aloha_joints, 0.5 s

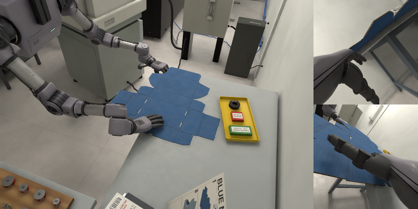R joints 30 -2 75 42 -77 -60, 614 -120 768, 12 20 -97, 48 85 23, 96, tips 120 30 46, 30 140 100, 5 154 102, -20 142 100, -44 122 86. L joints 6 29 73 108 -30 -85, 574 369 702, 59 -24 -77, -71 29 -64, 96, tips 15 12 123, 26 -106 124, 5 -106 126, -11 -40 66, -27 -38 60. Torso joints 390. Base. Camera 898 -796 1695, -22 67 -71, 95 32 1
[0.112, 0.510, 1.272, 1.884, -0.531, -1.477, 1.00, 0.015, 0.012, 0.123, 0.026, -0.106, 0.124, 0.005, -0.106, 0.126, -0.011, -0.040, 0.066, -0.027, -0.038, 0.060, 0.516, -0.030, 1.302, 0.725, -1.350, -1.039, 1.00, 0.120, 0.030, 0.046, 0.030, 0.140, 0.100, 0.005, 0.154, 0.102, -0.020, 0.142, 0.100, -0.044, 0.122, 0.086, 0.390, 0.000, 0.000, 0.000]

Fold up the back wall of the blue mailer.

[0.042, 0.554, 1.513, 1.614, -0.472, -1.113, 1.00, 0.016, 0.012, 0.123, 0.026, -0.106, 0.124, 0.005, -0.106, 0.126, -0.011, -0.039, 0.067, -0.027, -0.038, 0.060, 0.519, -0.041, 1.290, 0.686, -1.363, -1.031, 0.90, 0.120, 0.030, 0.046, 0.029, 0.132, 0.108, 0.005, 0.153, 0.102, -0.019, 0.134, 0.108, -0.044, 0.121, 0.085, 0.390, 0.000, 0.000, 0.000]
